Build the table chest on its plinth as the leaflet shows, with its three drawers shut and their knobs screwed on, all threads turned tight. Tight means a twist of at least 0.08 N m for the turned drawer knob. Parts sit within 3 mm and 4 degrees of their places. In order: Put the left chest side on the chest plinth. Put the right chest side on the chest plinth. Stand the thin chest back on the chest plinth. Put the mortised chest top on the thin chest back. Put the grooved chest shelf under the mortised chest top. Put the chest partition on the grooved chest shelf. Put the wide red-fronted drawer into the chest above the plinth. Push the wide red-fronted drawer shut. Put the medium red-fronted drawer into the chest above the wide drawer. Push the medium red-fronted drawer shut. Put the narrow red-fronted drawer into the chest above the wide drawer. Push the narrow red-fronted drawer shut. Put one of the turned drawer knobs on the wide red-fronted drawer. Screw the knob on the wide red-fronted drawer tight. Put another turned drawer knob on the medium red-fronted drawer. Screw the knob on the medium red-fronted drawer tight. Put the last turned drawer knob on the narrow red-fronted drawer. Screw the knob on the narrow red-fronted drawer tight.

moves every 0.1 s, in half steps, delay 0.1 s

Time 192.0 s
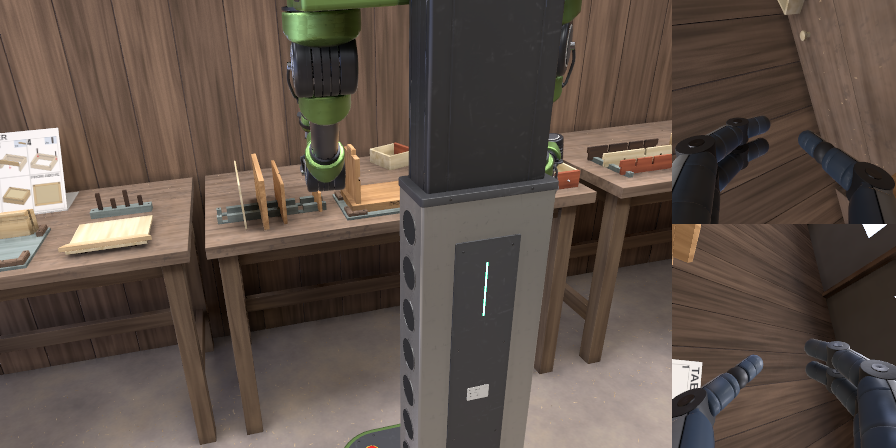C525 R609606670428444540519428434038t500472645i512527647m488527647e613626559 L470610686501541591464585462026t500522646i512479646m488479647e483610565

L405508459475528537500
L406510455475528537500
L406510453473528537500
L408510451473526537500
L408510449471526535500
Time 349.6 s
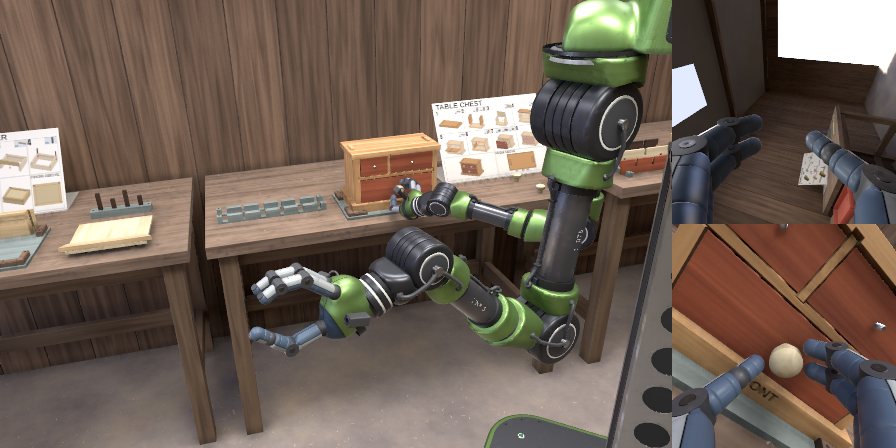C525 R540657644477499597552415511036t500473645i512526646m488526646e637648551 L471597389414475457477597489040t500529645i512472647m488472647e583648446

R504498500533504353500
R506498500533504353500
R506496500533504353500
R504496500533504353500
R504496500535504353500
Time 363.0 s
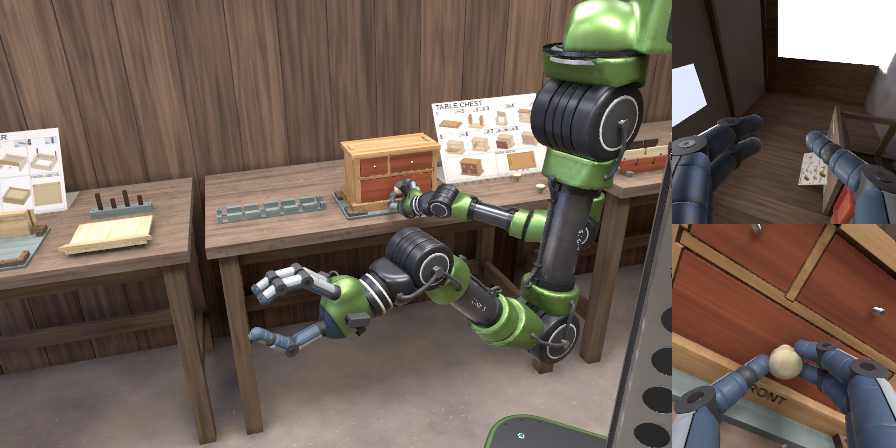C525 R540656644478500598586452519021t500480645i512518646m488518646e642649549 L471597389414475457477597489040t500529645i512472647m488472647e583648446

R502500498495498518500t500499500i500502500m500502500
R502500498500500502500t500497500i500503500m500503500
R502500500504500486500t500496500i500504500m500504500
R502500500509500466500t500494500i500506500m500506500
R502500500514500436500t500496500
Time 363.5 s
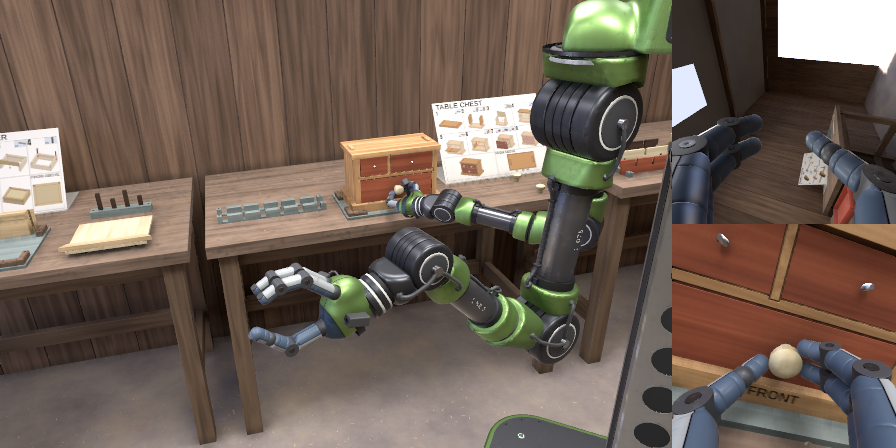C525 R540657644478500598590461520029t500476645i512522646m488522647e642649549 L471597389414475457477597489040t500529645i512472647m488472647e583648446

R502498500521500405500
R502498500528500381500t500499500i500502500
R504500500531500367500
R504500500531500361500
R504498500531502359500
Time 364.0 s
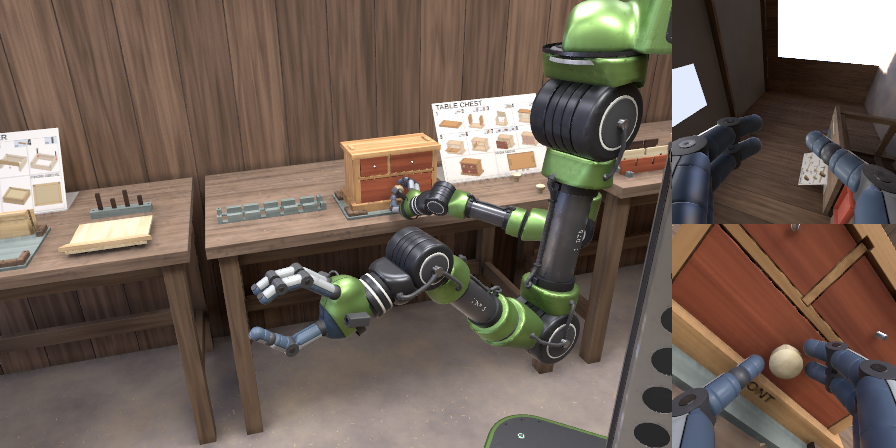C525 R540657644477499597546412510037t500473645i512526646m488526647e636648552 L471597389414475457477597489040t500529645i512472647m488472647e583648446

R506498500531502357500
R506498500531504357500
R506498500533504357500
R504496500533504357500
R504496500533504357500
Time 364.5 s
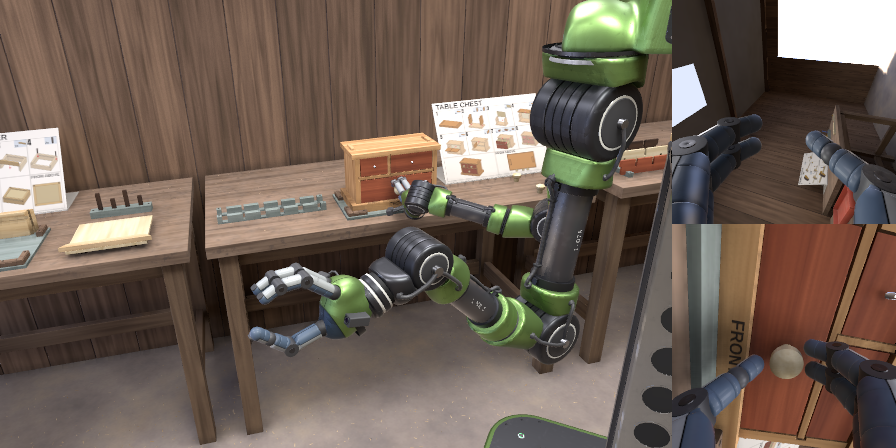C525 R541657644477500597455411489037t500473645i512526646m488526647e625647556 L471597389414475457477597489040t500529645i512472647m488472647e583648446

R502496500533502359500
R502496498533502359500
R502496498533502359500
R502496498535502357500
R502498500535502357500
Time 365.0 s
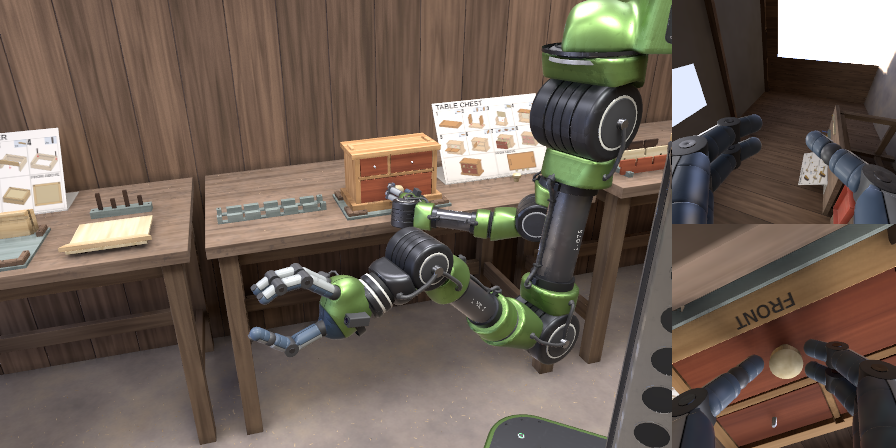C525 R541656644477500597403487477037t500473645i512526646m488526647e617645557 L471597389414475457477597489040t500529645i512472647m488472647e583648446

R502498500535502357500
R502498500535502359500
R502498498535500359500
R502498498535500359500
R502500498533500369500t500501500i500499500m500498500
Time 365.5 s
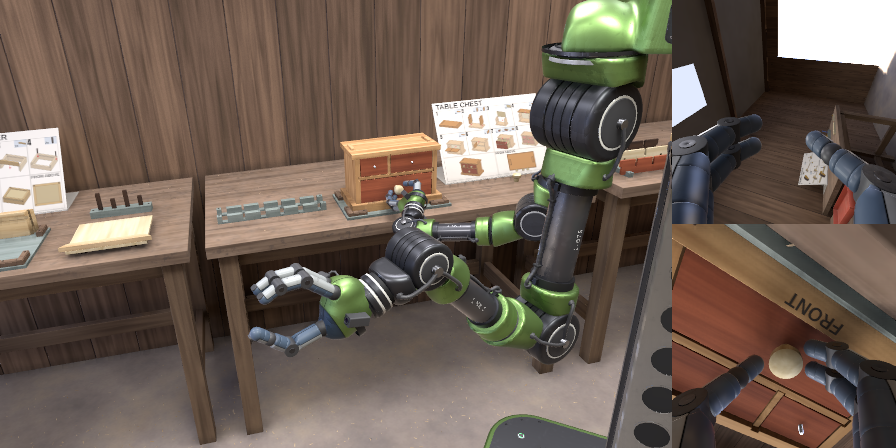C525 R541656644477500597435574485037t500473645i512526646m488526647e620645557 L471597389414475457477597489040t500529645i512472647m488472647e583648446

R502498498528500389500t500505499i500496500m500495499
R502498500521500419500t500505500m500494500
R502498500514500448500i500496500m500495500
R502498500t500504500i500496500m500495500
Rt500504500i500496500m500495500
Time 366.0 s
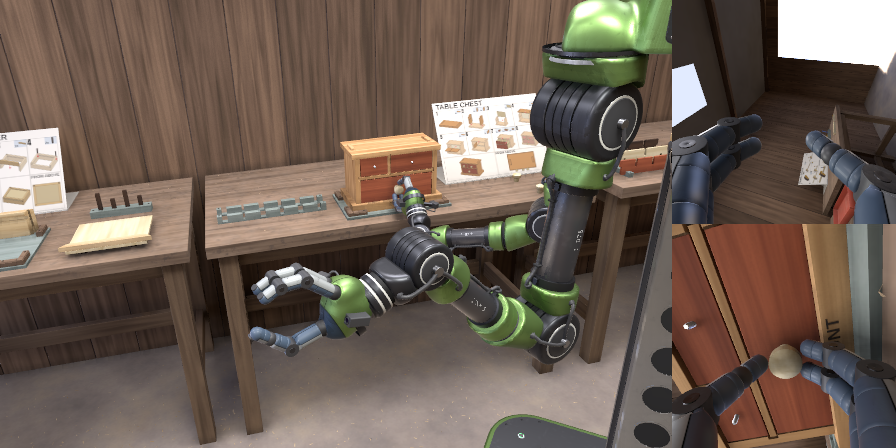C525 R541656644478500598491600498027t500477645i512522646m488521647e626647556 L471597389414475457477597489040t500529645i512472647m488472647e583648446

Rt500504500i500496500m500499500
Rt500499500i500496500
R502500500500500500500t500502500i500499500m500497499
Rt500506498i500496499m500493498
R502498500t500509497i500495498m500492497
R504498500498500508500t500511496i500493497m500491497
R504498500495500520500i500493497m500491497
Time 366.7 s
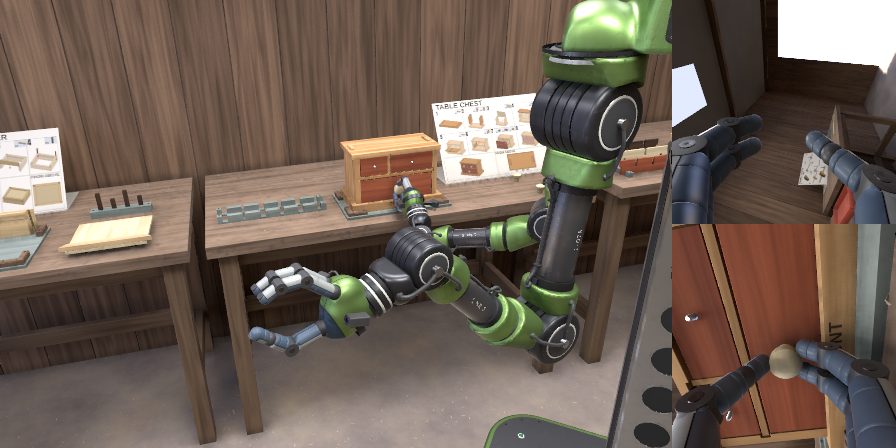C525 R541656644478500597494600499021t500480645i512519646m488519646e627647556 L471597389414475457477597489040t500529645i512472647m488472647e583648446

R504498500488500546500t500511496i500492497m500490497
R504500500481500575500i500492498
R504500500476500603500
R502500500472500621500
R502500500469502629500
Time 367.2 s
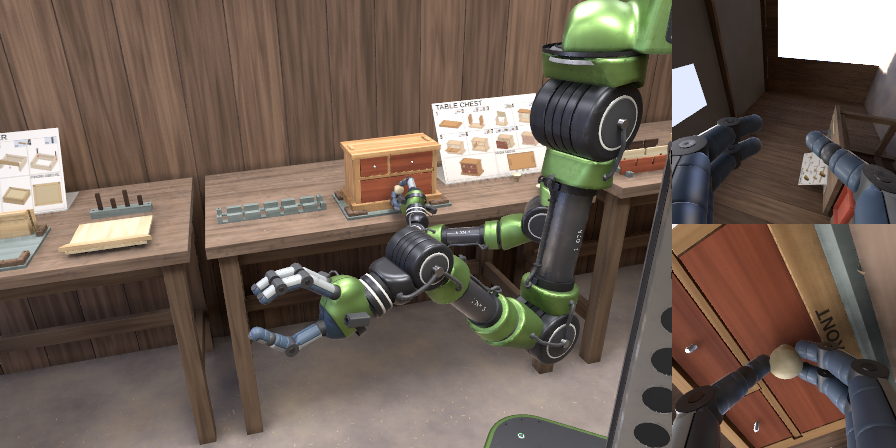C525 R541656644477500597448585488021t500481645i512519646m488518646e621646557 L471597389414475457477597489040t500529645i512472647m488472647e583648446

R502500500469502633500
R502500500467502635500t500512496i500491497m500489497
R502500500467502635500t500513495m500488496
R502500500467502635500t500515495i500489497m500487496
R502500500467502635500t500515494i500489496
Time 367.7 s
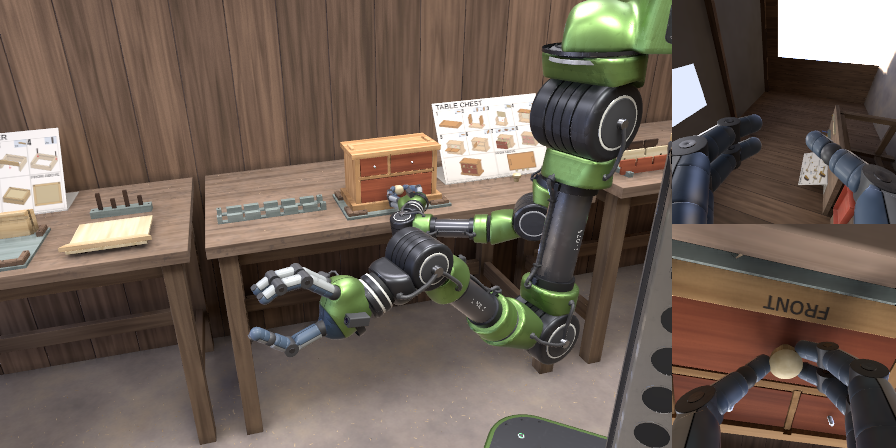C525 R541656644477500597403510477021t500481645i512518646m488518647e617645557 L471597389414475457477597489040t500529645i512472647m488472647e583648446

R502500500467500635500
R502500502467500637500
R502500500467500637500
R502500500467502637500
R502500500467500635500
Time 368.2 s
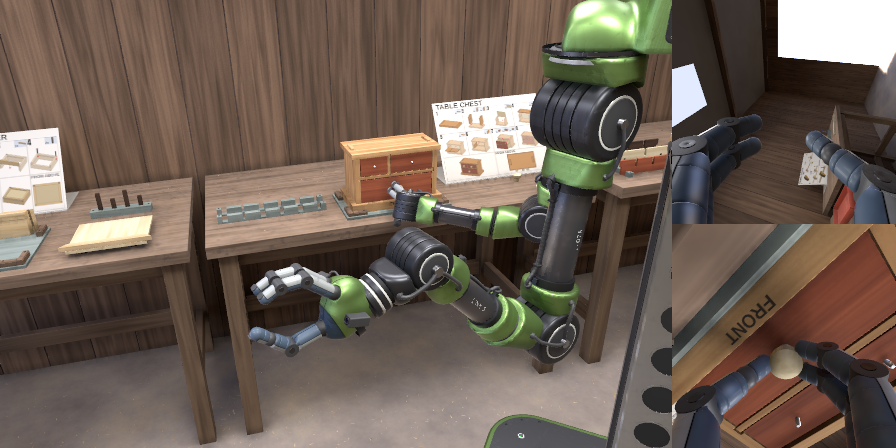C525 R541657645477499597433427484020t500481645i512518646m488518647e622646556 L471597389414475457477597489040t500529645i512472647m488472647e583648446

R500500500467500635500
R502500500470500625500
R502498500474500607500
R502498500479500585500
R502498500484500565500
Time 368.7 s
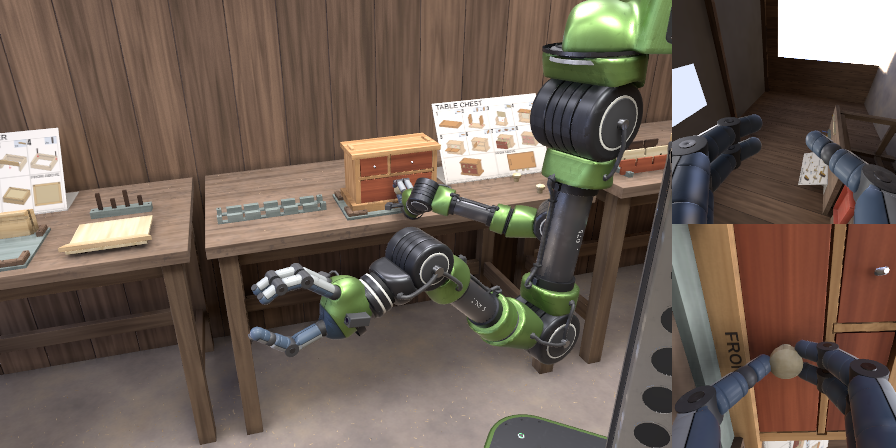C525 R540657645478500598505400501020t500481645i512518646m488518647e631648554 L471597389414475457477597489040t500529645i512472647m488472647e583648446

R502498500488500554500
R502498500490500546500
R502498500490498544500
R502498500490498544500
R502498500490498544500
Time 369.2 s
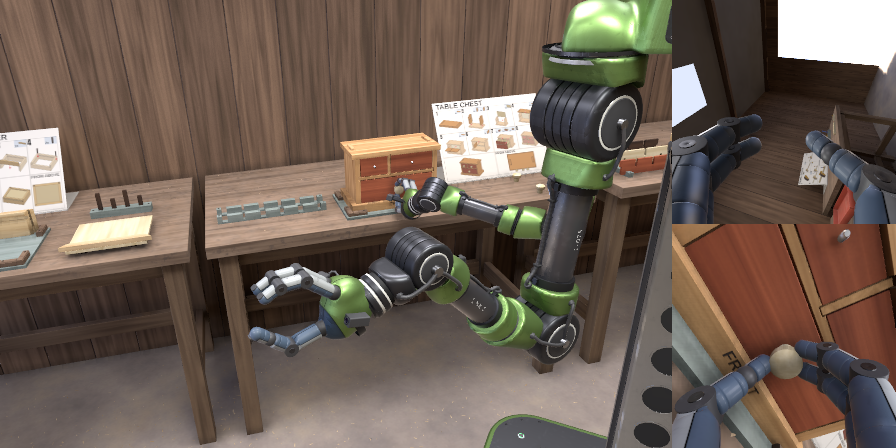C525 R540657645478500598536407508020t500481645i512518646m488518647e636648552 L471597389414475457477597489040t500529645i512472647m488472647e583648446

R502498500490500546500
R502498500491500538500
R502500502493500528500
Ri500492497m500485494
hold
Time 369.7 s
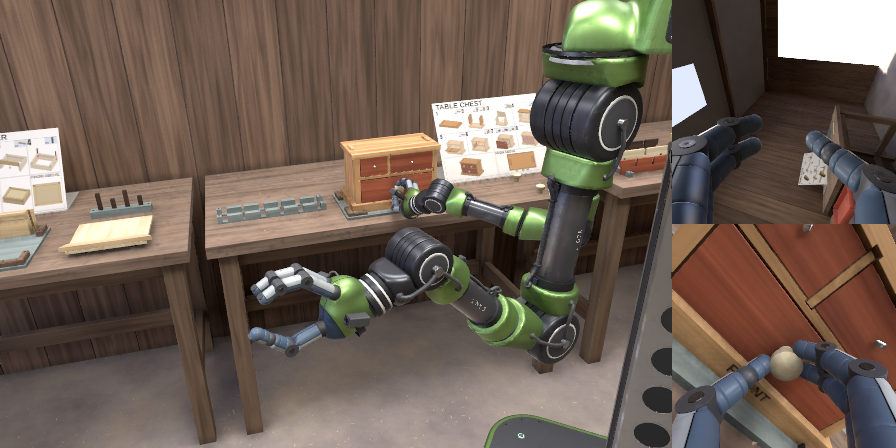C525 R540656644478500598556418512020t500481644i512516645m488520647e638649551 L471597389414475457477597489040t500529645i512472647m488472647e583648446

hold
hold
R504502502500500498500t500511496i500494498m500488496
R504502502500500496500t500504499i500498499m500496499
Rt500499500i500501500m500501500
Rt500498500i500502500m500502500
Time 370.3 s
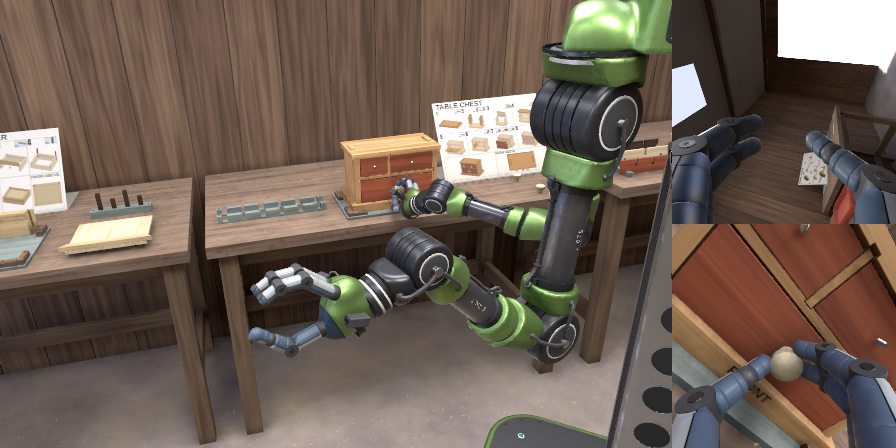C525 R540656644478500597555418512023t500480645i512517646m488521647e638649551 L471597389414475457477597489040t500529645i512472647m488472647e583648446

Rt500497500i500503500m500503500
Rt500496500i500504500m500504500
R504500500t500494501i500507501m500504500
Rt500496501i500507501
hold
Rt500499500i500502500
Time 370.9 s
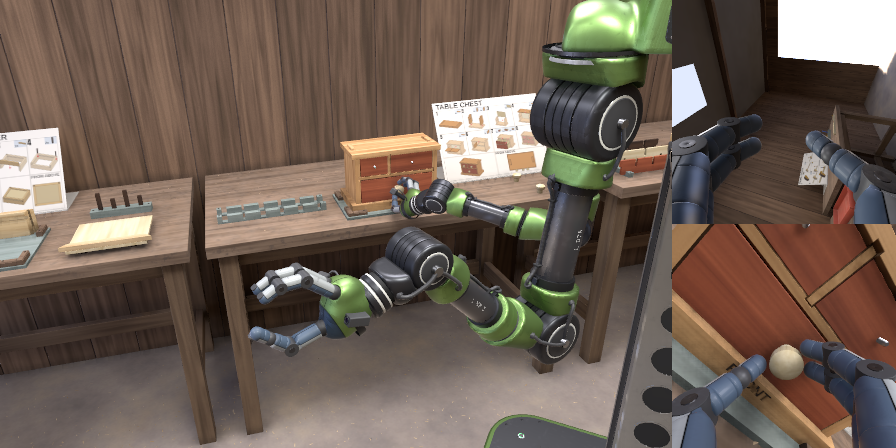C525 R540657645478500598555417513035t500474645i512525646m488526647e638649551 L471597389414475457477597489040t500529645i512472647m488472647e583648446

R502498496t500497500i500502500m500502500
R509498478500498498500
R520494457500498494500
R538486445503492484500
R556474448503486472500
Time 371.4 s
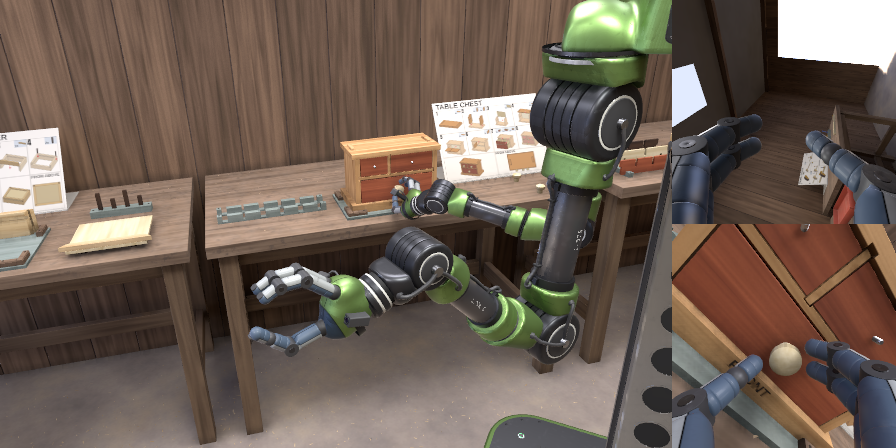C525 R542656641477501597553416513040t500471645i512527647m488528647e641649549 L471597389414475457477597489040t500529645i512472647m488472647e583648446

R567466464503480462500
R573460479504478458500
R574458491506476454500
R574458497506476454500
R576456503506474454500
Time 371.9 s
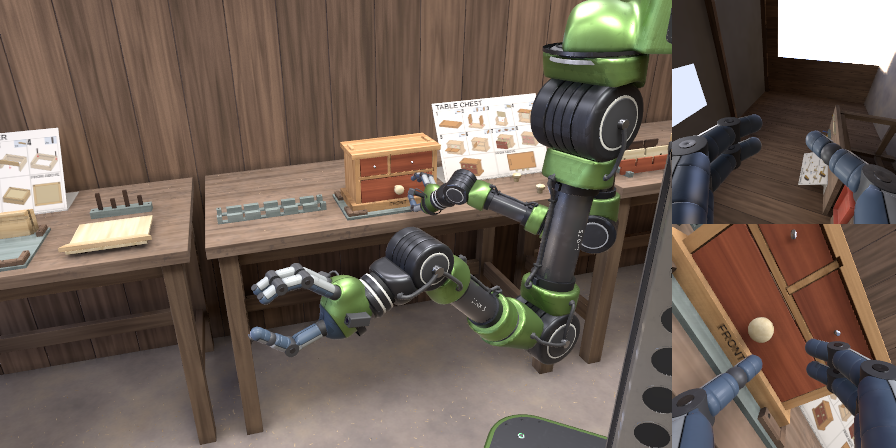C525 R554650635465505594529406516040t500471645i512528647m488528647e652648543 L471597389414475457477597489040t500529645i512472647m488472647e583648446

R576456505506474454500
R576458509506474454500
R574460513506474454500
R573462517504474454500
R573466519504474454500
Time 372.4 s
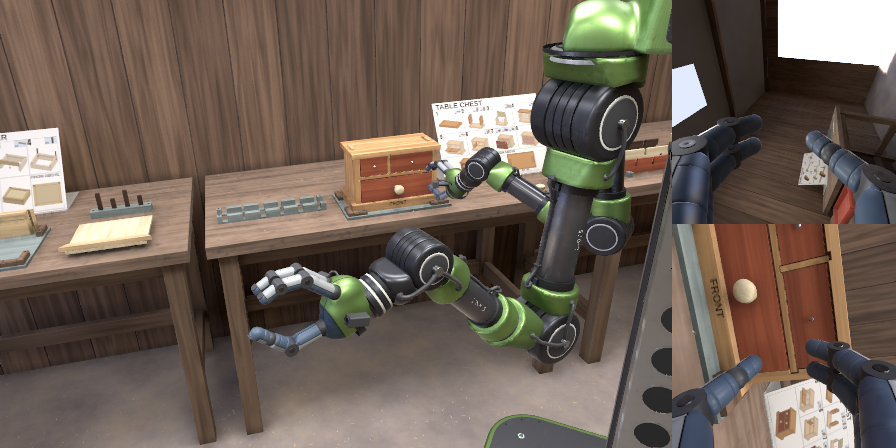C525 R567642636452515587496401515040t500471645i512528647m488528647e654647538 L471597389414475457477597489040t500529645i512472647m488472647e582648446

R571470523504474454500
R569476526504474454500
R567482530504474454500
R567488534502472456500
R565492540502472456500
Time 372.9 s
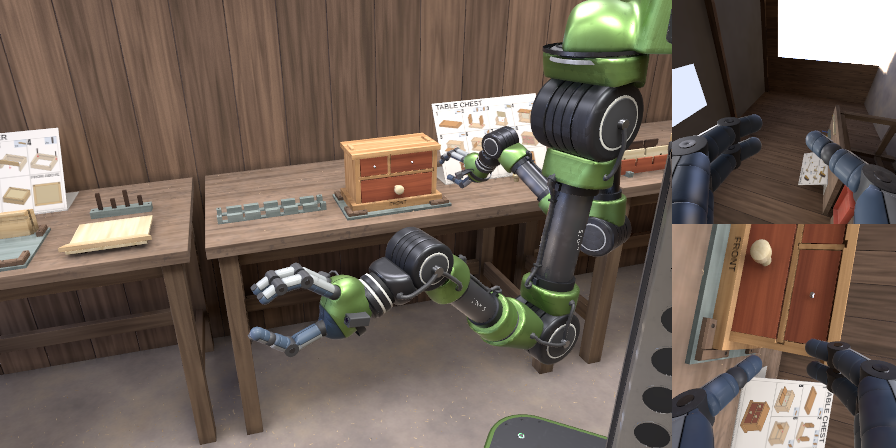C525 R580638641444529578465407509040t500471645i512528647m488528647e649648540 L471597389414475457477597489040t500529645i512472647m488472647e582648446

R564498546500470456500
R564502552500470456500
R564506556498470456500
R566510560498470456500
R566512564496470458500
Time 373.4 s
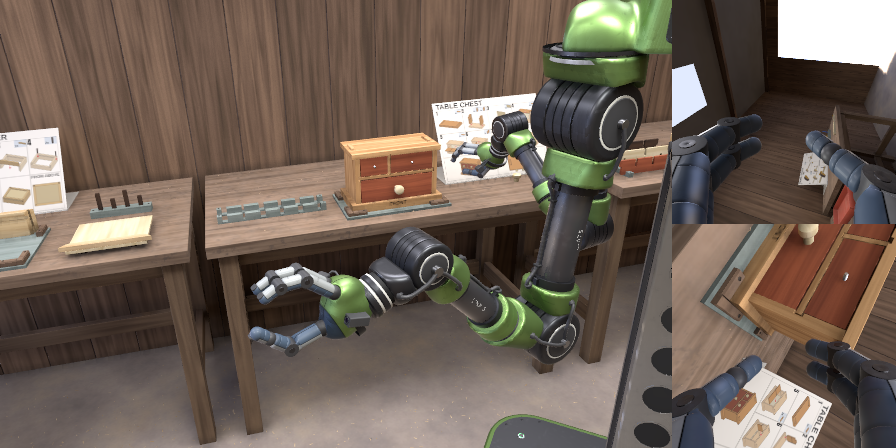C525 R592638650440546566439421499040t500471645i512528647m488528647e642649550 L471597389414475457477597489040t500529645i512472647m488472647e582648446

R568514568496468458500
R568514570494468458500
R570516571494468458500
R569518573492468458500
R571518573491468460500
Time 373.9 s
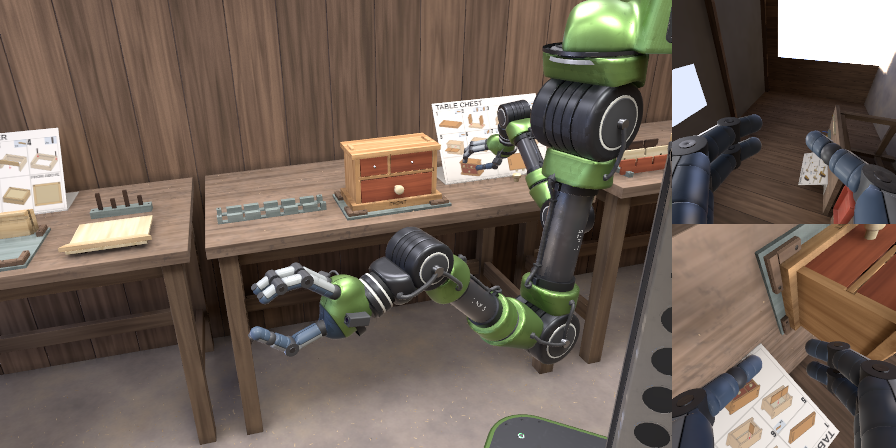C525 R605642663443564551421440487040t500471645i512528647m488528647e639647567 L471597389414474457477597488040t500529645i512472647m488472647e583648446

R571518573491466460500
R574518571489466460500
R576520569489466460500
R576520567487468460500
R576520567487468460500
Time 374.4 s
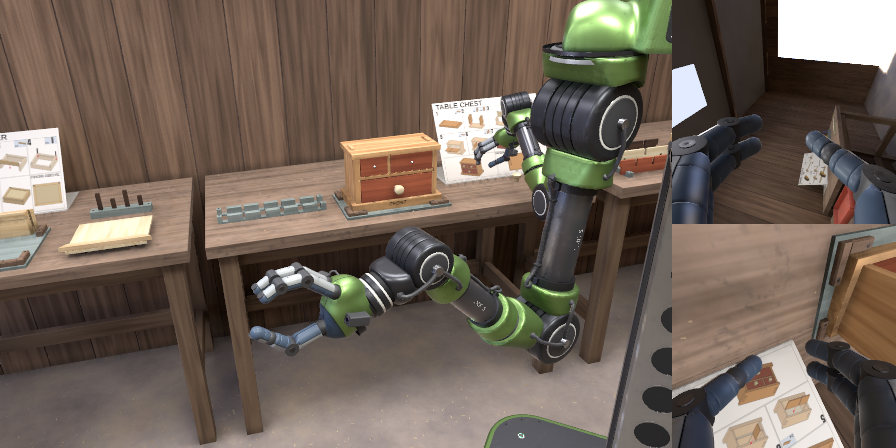C525 R618646676452581534413461471040t500471645i512528647m488528647e639642583 L471597389414474457477597488040t500529645i512472647m488472647e583648446

R576520565487468460500
R576522563487468462500
R576524561487466462500
R576524559485466461500
R576524559485466461500
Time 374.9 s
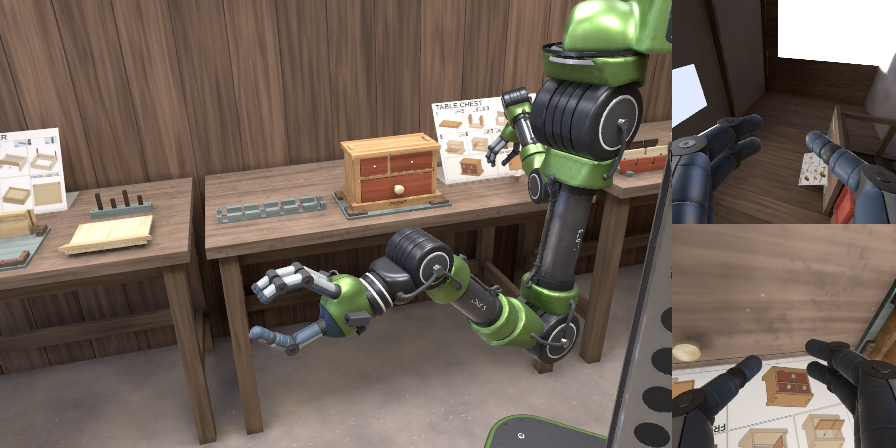C525 R633651688469594517413480454040t500471645i512528647m488528647e640636596 L471597390414474457477597488040t500529645i512472647m488472647e583648446

R576524559485468461500
R576526559487468462500
R572526555487470464500
R562522546489474470500
R549516534493480476500
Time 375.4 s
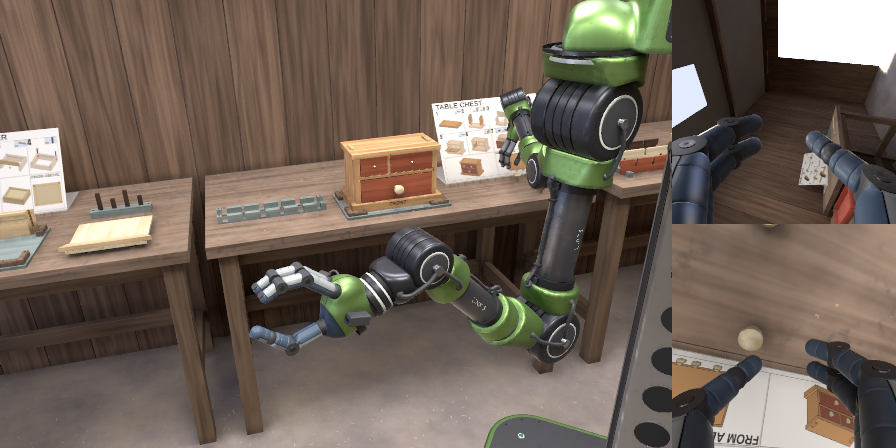C525 R647657699491600503422495437040t500471645i512528647m488528647e641629606 L471597390414474457477597488040t500529645i512472647m488472647e583648446

R531508521497488484500
hold
hold
hold
hold
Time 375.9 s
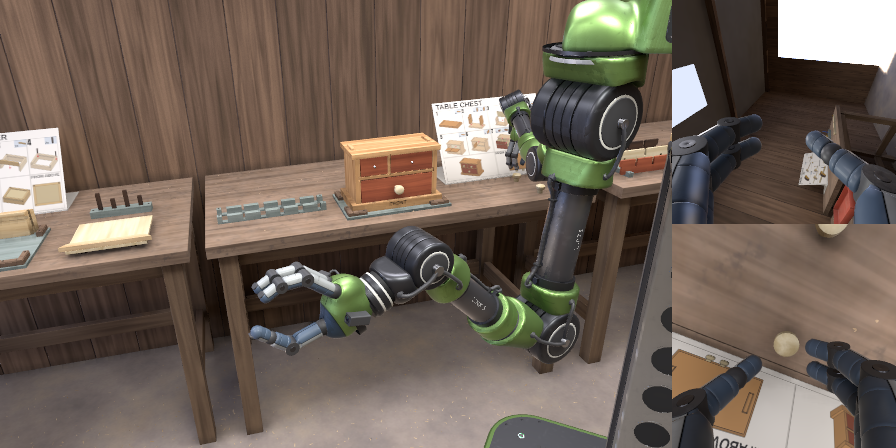C525 R653658703500600500427500432040t500471645i512528647m488528647e642627608 L471597390414474457477597488040t500529645i512472647m488472647e583648446

hold
hold
hold
R500498496
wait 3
R500518498
R500538498t500503500i500497500m500497500
R500552498t500504499m500497499
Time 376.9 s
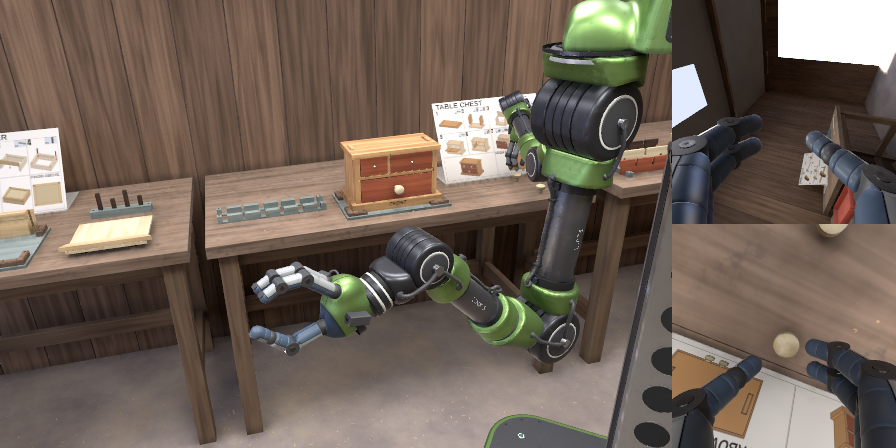C525 R653660703500600500427500432039t500471645i512527647m488528647e642628608 L471597390414474457477597488040t500529645i512472647m488472647e583648446

R500552498t500503500i500497500m500496500
R500538498t500505500i500495500m500495500
R502524496i500495500m500495500
Rt500504500i500495500m500495500
Rt500505500i500495500m500495500
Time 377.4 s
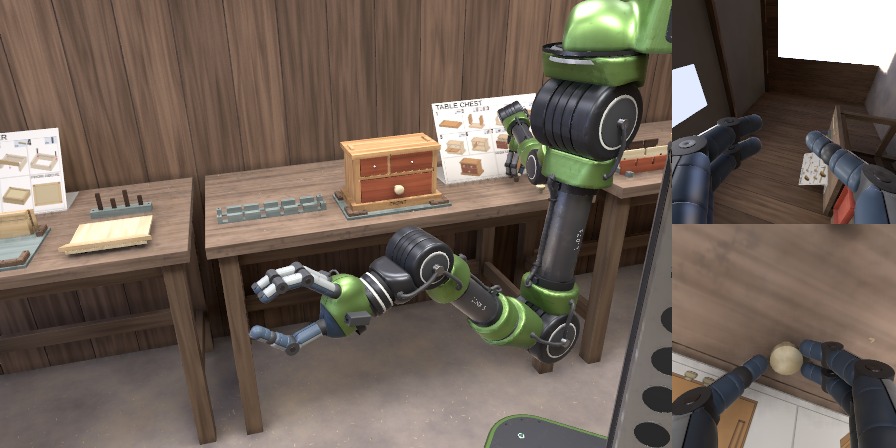C525 R652668703500600500427500432027t500478645i512521647m488521647e642629606 L471597390414474457477597488040t500529645i512472647m488472647e583648446

Ri500495500m500495500
Rt500499500i500498500m500495500
Rt500503499i500498499m500498499
Rt500508497i500495498m500495498
Rt500513495i500492497m500493497
Rm500492497
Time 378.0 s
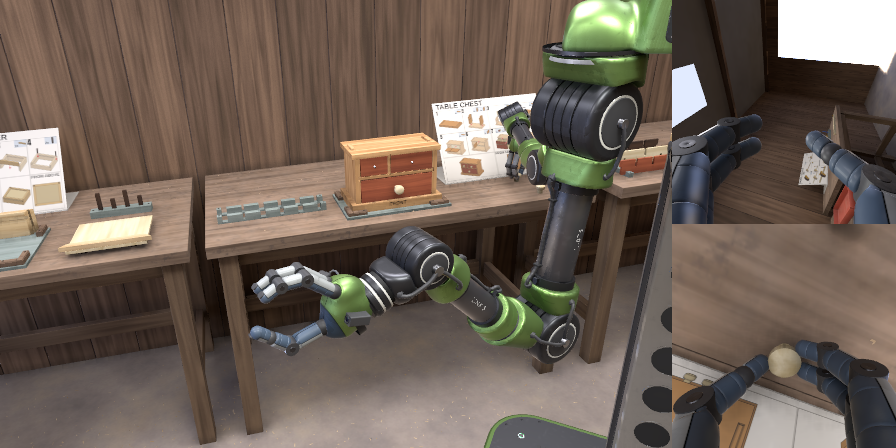C525 R653668703500600500426500432022t500480645i512519646m488518647e642629606 L471597390414474457477597488040t500529645i512472647m488472647e583648446

R500494498i500491497m500491497
R498474498t500510497
R492452494504498498500
R471440479510490490500
R445444460519484483500
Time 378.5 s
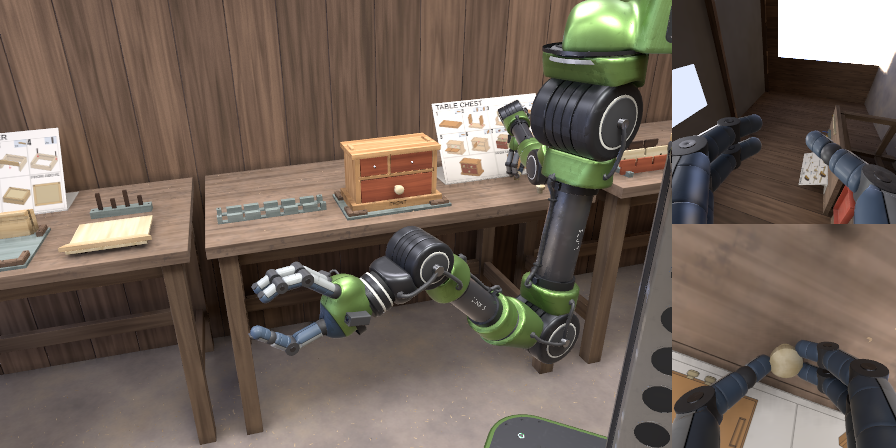C525 R652664702500600501427501432021t500481644i512519646m488518647e641629605 L471596390414474457477597488040t500529645i512472647m488472647e583648446

R424458443527478475500
R412468435531476471500
R406476429533474471500
R407476425533472469500
R407478421533472471500
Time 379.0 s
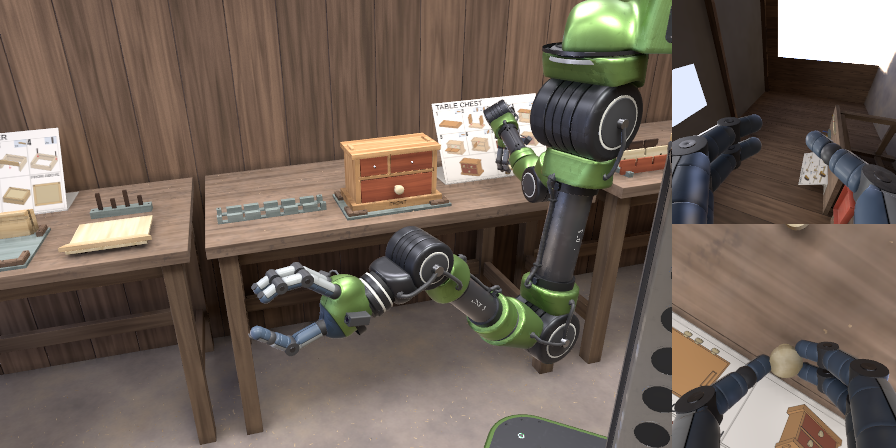C525 R638657693515597520439525425021t500481644i512519646m488518647e634640587 L471597390414475456477597488040t500529645i512472647m488472647e583648446

R407478419533472471500
R409478417533470471500
R411480417533470471500
R413480419533468473500
R415480419533468475500
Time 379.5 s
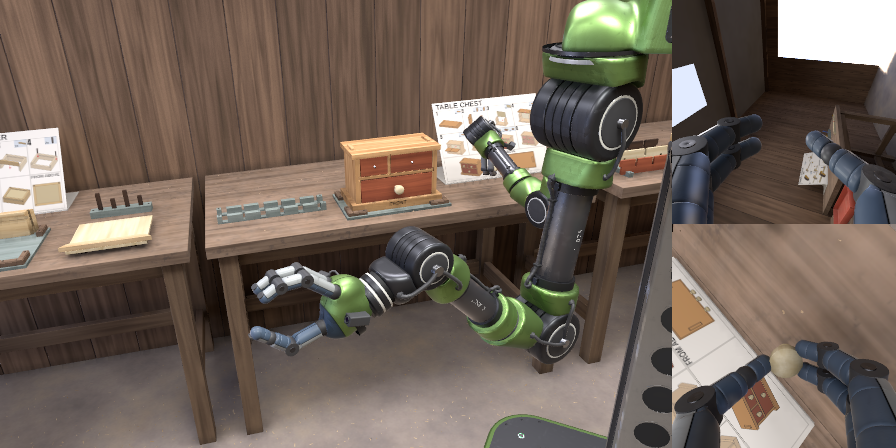C525 R620653678527585544462552423021t500481644i512519646m488518647e634647566 L471597389414475456477597489040t500529645i512472647m488472647e583648446

R419480421533466475500
R421480421533464475500
R425480423533464477500
R427480425533464477500
R428480429531464477500
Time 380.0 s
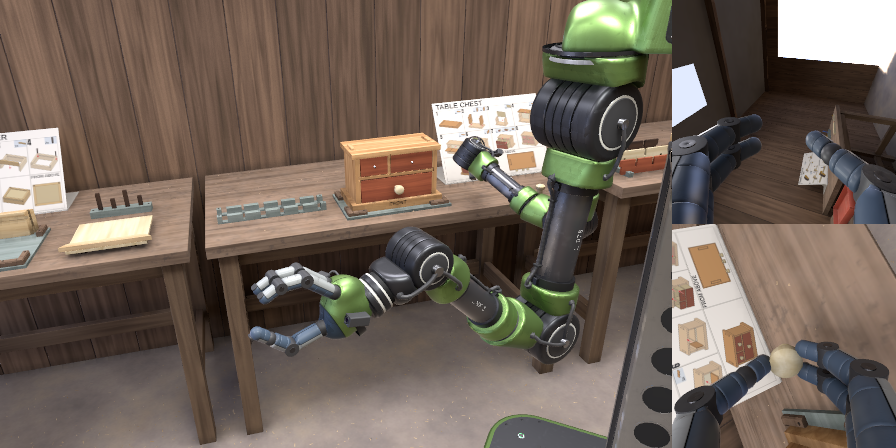C525 R604649664528569567489572431021t500481644i512519646m488518647e641649550 L471597389414475456477597489040t500529645i512472647m488472647e583648446

R428480431531464479500
R428480435533464479500
R430482437533462479500
R430482441533462479500
R430482443533464481500
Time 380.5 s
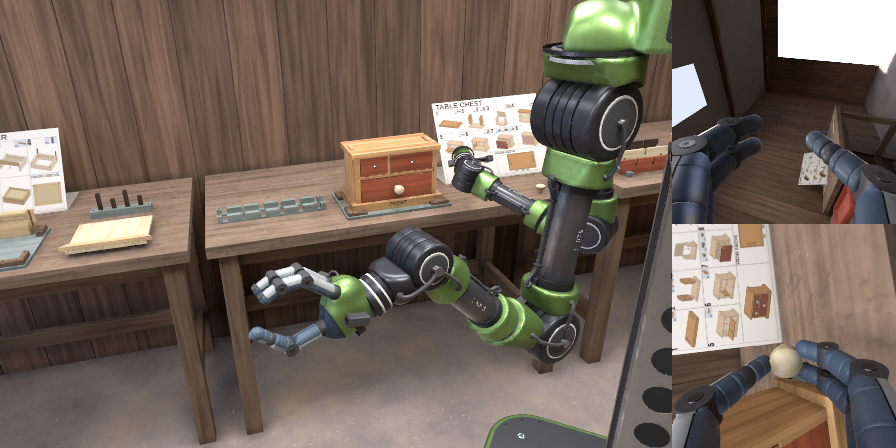C525 R590644651518549585515585449021t500481644i512519646m488518647e651648542 L471597389414475456477597489040t500529645i512472647m488472647e583648446

R428482447535464481500
R426482451537464483500
R422482455537464483500
R419482459537464483500
R417482465537464481500
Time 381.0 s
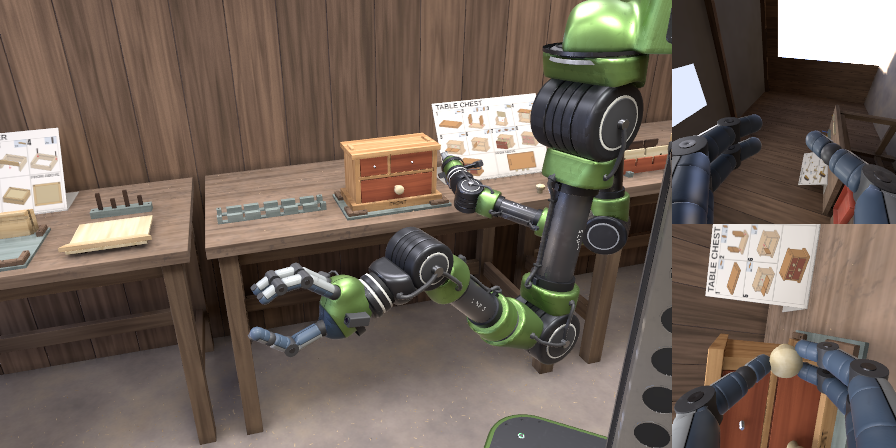C525 R575640642502526597534590475021t500481644i512519646m488518647e655648541 L471597389414475457477597489040t500529645i512472647m488472647e582648446

R415482469537466481500
R413482477537466483500
R414484487533468485500
R432488510524476489500
R455494528
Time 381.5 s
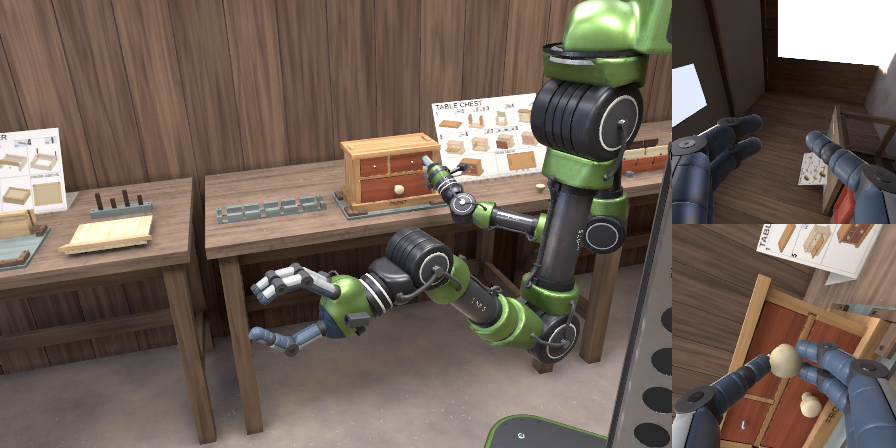C525 R558636637482504598547588505021t500481644i512519646m488518647e652648543 L471597389414475457477597489040t500529645i512472647m488472647e582648446

R477496531
hold
hold
hold
hold
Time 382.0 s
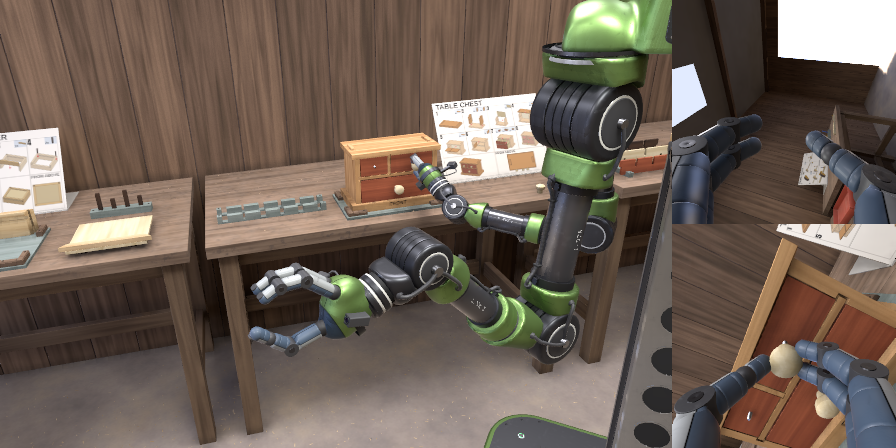C525 R554636641478500598549587511021t500481644i512519646m488518647e649648545 L471597389414475457477597489040t500529645i512472647m488472647e583648446

hold
hold
R504500502
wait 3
Rt500509497i500490496m500490496
hold
hold
